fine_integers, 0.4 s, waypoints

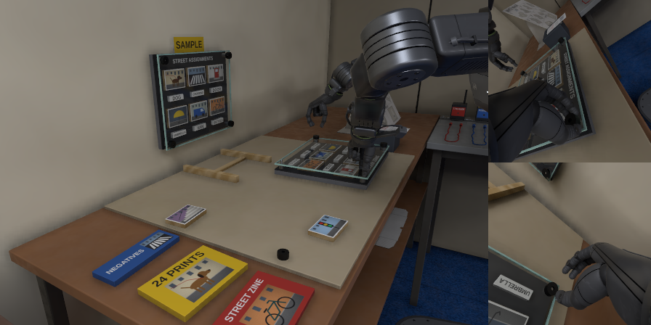R 536 -345 101, 0 0 -100, 93 -36 0, 26, tips 12 20 104, 20 58 105, 5 59 105, -8 34 55, -18 33 50. L 366 6 57, -1 2 -100, -6 100 2, 13, tips 12 -26 104, 20 -49 104, 5 -54 105, -8 -34 51, -17 -33 46. Base. Camera 391 951 394, 30 -90 -32, -95 -31 -2
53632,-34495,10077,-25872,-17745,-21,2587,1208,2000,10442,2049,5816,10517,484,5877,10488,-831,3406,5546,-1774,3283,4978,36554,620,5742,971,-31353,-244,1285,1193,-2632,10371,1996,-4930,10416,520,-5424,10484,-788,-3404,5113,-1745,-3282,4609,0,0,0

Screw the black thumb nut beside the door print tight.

53542,-34494,10148,-25875,-17747,-31,2588,1224,1993,10440,2047,5823,10515,481,5915,10475,-833,3411,5548,-1752,3276,4980,36902,564,5822,-11082,-29462,-136,0,1276,-4071,9869,1889,-4402,10228,507,-4569,10149,-801,-3397,4821,-1751,-3383,4316,-14,1,2
